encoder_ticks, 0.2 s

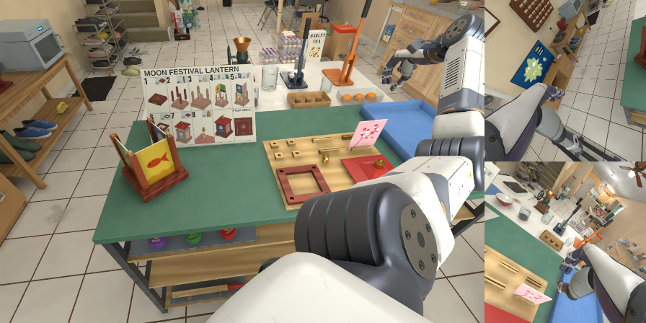R joints 132 116 -75 56 63 -77 -28, 128 -907 285, 12 -12 -99, 70 -70 17, 19, tips 15 30 124, 23 64 125, 6 65 125, -10 40 66, -22 39 60. L joints 81 25 -68 101 50 -96 65, 594 52 274, 0 0 -100, -100 0 0, 96, tips 15 12 123, 21 -106 124, 4 -106 125, -13 -107 122, -28 -104 102. Torso joints 724. Base. Head -54 44. Camera 98 -67 620, 42 -58 -69, -81 -58 0
3544,3373,1199,2691,2763,1167,1732,19,15,30,124,23,64,125,6,65,125,-10,40,66,-22,39,60,2974,2331,1274,3192,2616,958,2792,96,15,12,123,21,-106,124,4,-106,125,-13,-107,122,-28,-104,102,724,0,0,2048,1431,2549

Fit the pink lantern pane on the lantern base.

3545,3377,1197,2697,2762,1170,1738,20,15,30,124,23,64,125,6,64,125,-10,40,66,-22,39,60,2974,2332,1274,3192,2616,958,2792,96,15,12,123,21,-106,124,4,-106,125,-13,-107,122,-28,-104,102,724,0,0,2048,1431,2549
